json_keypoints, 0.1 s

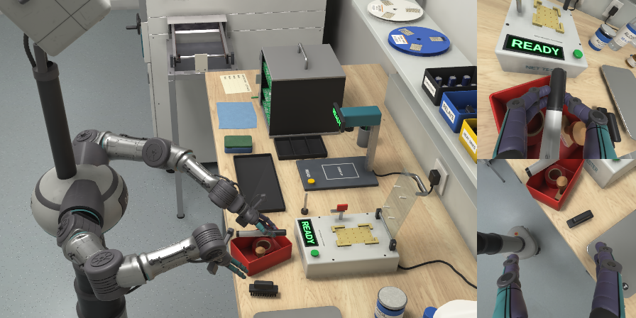R 369 -301 1053, 24 39 -89, 85 -52 0, 83, tips 0 -50 96, 8 49 97, -8 49 97. L 512 -133 989, 74 -29 -61, -14 -95 28, 12, tips 0 11 95, 8 -12 97, -8 -12 96. Camera 275 -1285 2121, 10 79 -60, 99 -12 1
{"right": {"points": [340.1, -347.0, 1159.7, 324.8, -273.6, 1052.8, 412.7, -327.7, 1052.8], "thumb": [0.0, -50.4, 96.2], "index": [7.6, 49.0, 97.0], "middle": [-7.6, 49.1, 97.2]}, "left": {"points": [423.3, -97.8, 1061.9, 509.7, -147.8, 993.4, 514.3, -117.5, 984.5], "thumb": [0.0, 11.4, 95.5], "index": [7.6, -11.9, 96.6], "middle": [-7.6, -11.6, 96.4]}}

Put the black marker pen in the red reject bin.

{"right": {"points": [340.0, -347.3, 1159.5, 324.6, -273.9, 1052.5, 412.5, -327.9, 1052.6], "thumb": [0.0, -49.7, 96.3], "index": [7.6, 48.9, 97.1], "middle": [-7.6, 48.6, 97.2]}, "left": {"points": [423.1, -99.8, 1038.3, 512.0, -141.2, 968.3, 514.3, -122.1, 962.8], "thumb": [0.0, 0.8, 90.9], "index": [7.6, -2.0, 92.8], "middle": [-7.6, -2.7, 93.0]}}
